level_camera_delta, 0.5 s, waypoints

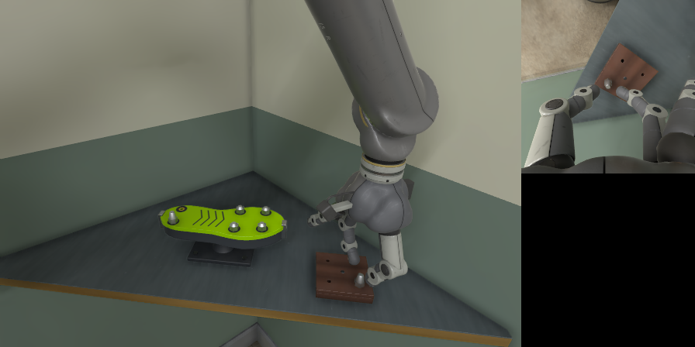R 173 391 405, 0 100 0, -36 0 93, 28, tips 0 -27 175, 30 125 157, 0 24 178, -30 125 157. Base. Camera 461, -1 47 88, 100 1 0

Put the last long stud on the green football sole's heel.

R500525500500500500501t500500500i500500500m500500500r500500501 B500500500
